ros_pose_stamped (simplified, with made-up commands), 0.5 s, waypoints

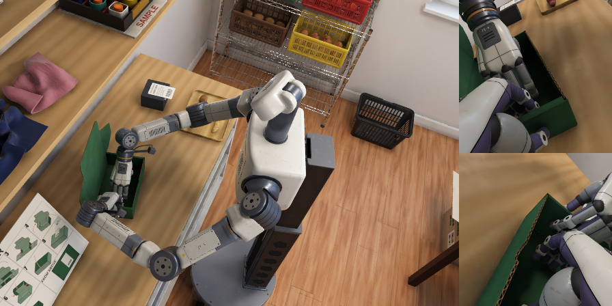R 548 -22 879, 0 0 -100, 0 100 0, 67, tips 15 7 125, 21 87 125, 4 91 126, -13 87 121, -27 89 109. L 549 95 900, -24 -7 -97, -2 100 -7, 11, tips 19 -36 122, 21 -62 125, 4 -63 124, -12 -62 121, -26 -65 109. Base. Camera 275 860 2366, -7 -61 -79, -98 -9 15
right_pose: {position: {x: 0.5480, y: -0.0223, z: 0.8785}, orientation: {x: -0.001, y: 1.000, z: 0.000, w: 0.000}}
right_gripper: {position: 0.0670}
right_thumb: {thumb_x: 0.0153, thumb_y: 0.0067, thumb_z: 0.1249}
right_index: {index_x: 0.0214, index_y: 0.0865, index_z: 0.1252}
right_middle: {middle_x: 0.0037, middle_y: 0.0908, middle_z: 0.1261}
right_ring: {ring_x: -0.0126, ring_y: 0.0870, ring_z: 0.1212}
right_little: {little_x: -0.0271, little_y: 0.0894, little_z: 0.1091}
left_pose: {position: {x: 0.5490, y: 0.0947, z: 0.9004}, orientation: {x: 0.006, y: -0.992, z: 0.037, w: 0.119}}
left_gripper: {position: 0.0112}
left_thumb: {thumb_x: 0.0191, thumb_y: -0.0363, thumb_z: 0.1219}
left_index: {index_x: 0.0212, index_y: -0.0624, index_z: 0.1247}
left_middle: {middle_x: 0.0040, middle_y: -0.0626, middle_z: 0.1240}
left_ring: {ring_x: -0.0120, ring_y: -0.0624, ring_z: 0.1215}
left_little: {little_x: -0.0263, little_y: -0.0648, little_z: 0.1087}
base: {forward: 0.0000, left: 0.0000, turn_left: 0.000}

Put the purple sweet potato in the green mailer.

right_pose: {position: {x: 0.5565, y: -0.0483, z: 0.9725}, orientation: {x: 0.006, y: 1.000, z: 0.000, w: -0.002}}
right_gripper: {position: 0.0643}
right_thumb: {thumb_x: 0.0153, thumb_y: 0.0076, thumb_z: 0.1239}
right_middle: {middle_x: 0.0038, middle_y: 0.0867, middle_z: 0.1252}
right_little: {little_x: -0.0272, little_y: 0.0894, little_z: 0.1093}
left_pose: {position: {x: 0.5476, y: 0.1275, z: 0.9717}, orientation: {x: 0.003, y: -0.995, z: 0.099, w: 0.002}}
left_gripper: {position: 0.0498}
left_thumb: {thumb_x: 0.0155, thumb_y: -0.0151, thumb_z: 0.1243}
left_index: {index_x: 0.0211, index_y: -0.0784, index_z: 0.1257}
left_middle: {middle_x: 0.0039, middle_y: -0.0795, middle_z: 0.1256}
left_ring: {ring_x: -0.0120, ring_y: -0.0799, ring_z: 0.1215}
left_little: {little_x: -0.0274, little_y: -0.0815, little_z: 0.1097}
base: {forward: 0.0000, left: -0.0001, turn_left: 0.000}
